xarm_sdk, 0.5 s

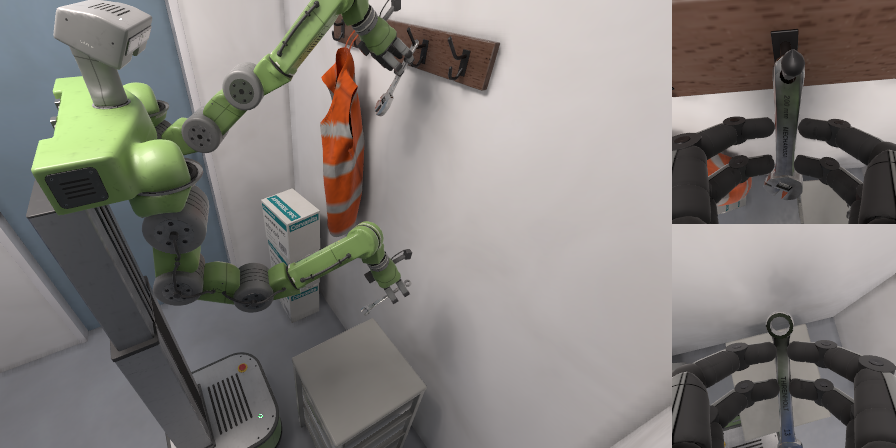R 585 -352 1062, 45 -14 -88, -22 -97 5, 7, tips 18 -13 130, 18 10 130, -18 12 130, -18 -12 130. L 711 -82 1616, 75 -2 -66, -8 -99 -7, 18, tips 18 19 130, 18 -16 130, -18 -16 130, -18 17 130. Camera 83 -819 1824, 41 67 -62, 87 -50 2
right.set_servo_cartesian([584.6, -352.4, 1061.9, 177.1, -27.9, -11.5])
right.set_gripper_position(49)
right.move_thumb(18.4, -12.9, 130.2)
right.move_index(18.4, 10.4, 130.3)
right.move_middle(-18.4, 11.5, 130.3)
right.move_ring(-18.4, -12.0, 130.4)
left.set_servo_cartesian([711.5, -82.1, 1615.9, -174.3, -48.3, -9.1])
left.set_gripper_position(123)
left.move_thumb(18.4, 18.6, 130.0)
left.move_index(18.4, -15.6, 129.8)
left.move_middle(-18.4, -15.7, 129.9)
left.move_ring(-18.4, 17.1, 130.4)

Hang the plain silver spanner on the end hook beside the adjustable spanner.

right.set_servo_cartesian([565.3, -360.7, 1206.5, 172.1, -40.1, -6.4])
right.set_gripper_position(0)
right.move_thumb(18.4, -10.0, 128.9)
right.move_index(18.4, 5.3, 127.9)
right.move_middle(-18.4, 3.5, 125.4)
right.move_ring(-18.4, -3.0, 125.0)
left.set_servo_cartesian([710.8, -81.5, 1615.2, -174.2, -48.2, -9.2])
left.set_gripper_position(300)
left.move_thumb(18.4, 30.2, 130.0)
left.move_index(18.4, -30.2, 130.3)
left.move_middle(-18.4, -30.3, 130.5)
left.move_ring(-18.4, 30.5, 130.0)
